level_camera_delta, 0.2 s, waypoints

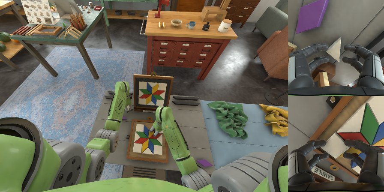R 103 770 234, 0 100 0, -75 0 -66, 42, tips 19 -31 131, 18 28 131, -18 26 130, -18 -28 131. L -134 785 416, 0 100 0, -46 0 89, 34, tips 18 25 130, 18 -25 130, -18 -25 130, -18 25 131. Base. Camera 802, 0 83 56, 100 0 0

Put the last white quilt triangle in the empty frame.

R498502499500500500485t500504498i500491496m500492498r500510496 L500503499500499500494t500499500i500505500m500505500r500495500 B500500500
